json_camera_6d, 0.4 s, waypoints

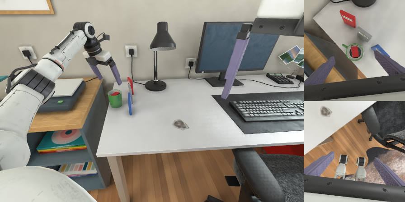R 217 4 257, 0 83 56, 79 35 -51, 128. L -230 -116 732, 15 64 76, 88 26 -39, 128. Camera 495, 0 -83 -56
{"right": {"position": [0.217, 0.004, 0.257], "rotation": [0.619, -0.439, 0.651, 0.785, 0.347, -0.513], "gripper": 0.128}, "left": {"position": [-0.230, -0.116, 0.732], "rotation": [0.446, -0.727, 0.523, 0.883, 0.263, -0.389], "gripper": 0.128}}

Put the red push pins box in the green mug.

{"done": true}
